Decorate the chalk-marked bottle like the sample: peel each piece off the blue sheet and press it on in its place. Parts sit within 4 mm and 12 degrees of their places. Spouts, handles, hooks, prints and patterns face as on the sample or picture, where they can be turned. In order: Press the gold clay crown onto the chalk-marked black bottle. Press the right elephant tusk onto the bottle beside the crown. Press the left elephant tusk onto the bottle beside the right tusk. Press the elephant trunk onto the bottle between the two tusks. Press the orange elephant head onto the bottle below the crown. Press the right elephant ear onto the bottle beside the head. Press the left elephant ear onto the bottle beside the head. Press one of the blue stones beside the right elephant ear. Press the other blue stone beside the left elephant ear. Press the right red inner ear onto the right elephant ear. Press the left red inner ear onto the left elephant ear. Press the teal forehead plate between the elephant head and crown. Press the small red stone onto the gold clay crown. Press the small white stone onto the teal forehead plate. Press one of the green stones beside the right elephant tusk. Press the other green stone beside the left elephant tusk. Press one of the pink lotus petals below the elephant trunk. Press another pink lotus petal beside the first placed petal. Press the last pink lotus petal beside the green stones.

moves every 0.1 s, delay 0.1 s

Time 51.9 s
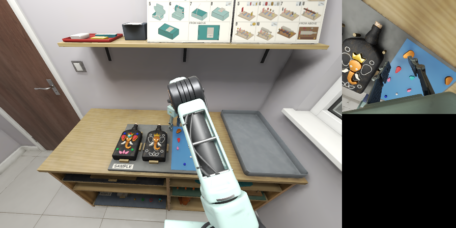C540 R511659408500600500565501576061e513550330

R513520510501480500500
R506514505501487500500
R502508502501493500500
hold
hold
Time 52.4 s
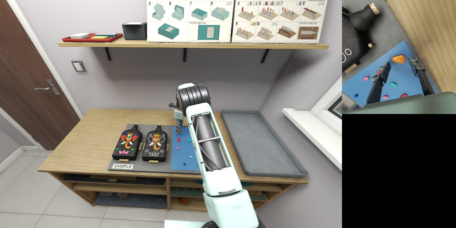C540 R517668413500600500537500593061e519558335

hold
hold
hold
R500505500
R499509501
R499511501
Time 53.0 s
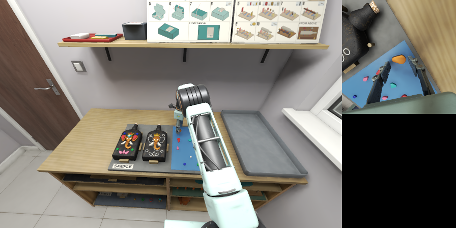C540 R517669413500600500537500593061e519558336

R500509501
R501507500
R500505500
hold
hold
